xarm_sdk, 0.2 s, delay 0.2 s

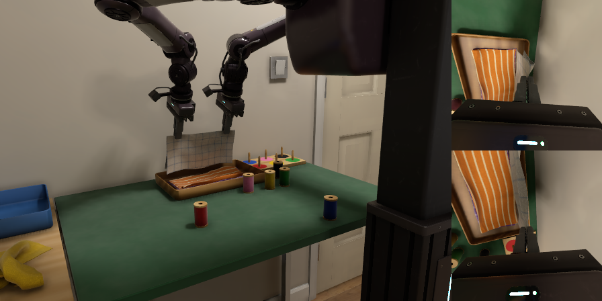R 606 36 942, 32 2 -95, 94 6 33, 2. L 597 213 947, 34 2 -94, 94 5 34, 2. Base. Camera -472 554 1164, 88 -42 -24, -44 -90 -2
right.set_servo_cartesian([605.8, 36.3, 942.4, 161.0, 0.0, 93.5])
right.set_gripper_position(15)
left.set_servo_cartesian([596.6, 212.9, 946.8, 160.1, 0.0, 93.2])
left.set_gripper_position(15)
base.move(0.0, 0.0, 0.0)

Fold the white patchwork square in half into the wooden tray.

right.set_servo_cartesian([619.5, 36.2, 924.3, 160.7, -0.1, 93.5])
right.set_gripper_position(0)
left.set_servo_cartesian([610.8, 213.9, 928.7, 159.8, 0.0, 93.2])
left.set_gripper_position(0)
base.move(-0.1, -0.1, 0.0)
